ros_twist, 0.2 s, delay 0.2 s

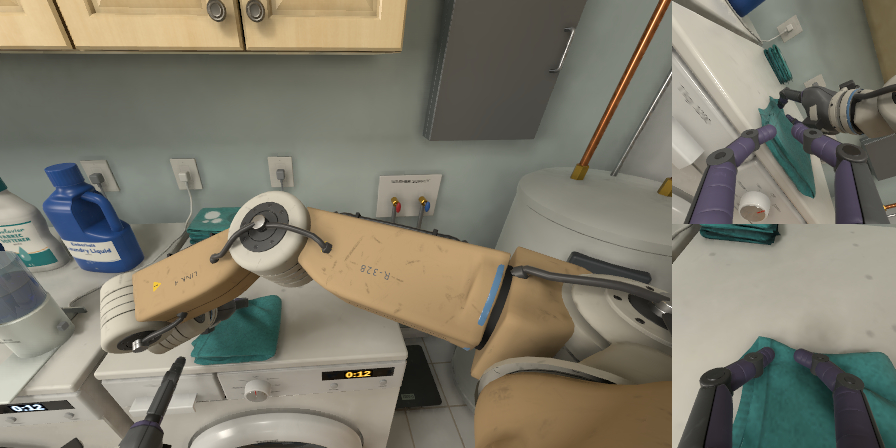R 569 -192 21, 58 -48 -66, -63 -77 1, 20, tips 0 -18 146, 0 18 146. L 459 -52 48, 76 -64 -7, -24 -38 89, 15, tips 0 16 146, 0 -16 146. Base. Head -45 31. Camera 88 -63 499, 61 -60 -52, -70 -71 0

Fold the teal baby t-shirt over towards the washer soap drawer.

right_twist: {linear: {x: -0.005, y: -0.001, z: 0.017}, angular: {x: 0.00, y: 0.00, z: 0.00}}
right_gripper: {position: 0.021}
right_thumb: {thumb_x: 0.000, thumb_y: 0.000, thumb_z: 0.000}
right_index: {index_x: 0.000, index_y: 0.000, index_z: 0.000}
left_twist: {linear: {x: -0.013, y: -0.010, z: 0.008}, angular: {x: 0.18, y: -0.12, z: -0.09}}
left_gripper: {position: 0.016}
left_thumb: {thumb_x: 0.000, thumb_y: 0.000, thumb_z: 0.000}
left_index: {index_x: 0.000, index_y: -0.006, index_z: 0.000}
cmd_vel: {linear: {x: 0.000, y: 0.000}, angular: {z: 0.00}}
head: {pan: 0.00, tilt: 0.00}
